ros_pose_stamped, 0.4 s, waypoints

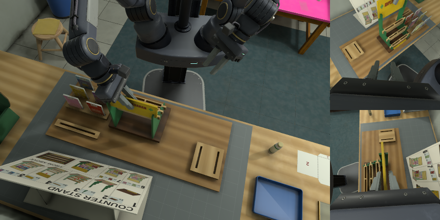R 553 -187 249, 14 50 -86, 96 -27 0, 19. L 410 71 274, 30 -47 -83, -84 -54 0, 31. Base. Camera 914 -93 874, -48 2 -88, -4 100 5
right_pose: {position: {x: 0.5530, y: -0.1868, z: 0.2488}, orientation: {x: -0.767, y: -0.584, z: -0.213, w: 0.162}}
right_gripper: {position: 0.0192}
left_pose: {position: {x: 0.4099, y: 0.0708, z: 0.2740}, orientation: {x: 0.838, y: -0.460, z: 0.257, w: 0.140}}
left_gripper: {position: 0.0312}
base: {forward: 0.0000, left: 0.0000, turn_left: 0.000}

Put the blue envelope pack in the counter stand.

right_pose: {position: {x: 0.5422, y: -0.2269, z: 0.3082}, orientation: {x: -0.770, y: -0.586, z: -0.198, w: 0.153}}
base: {forward: -0.0001, left: -0.0001, turn_left: 0.001}
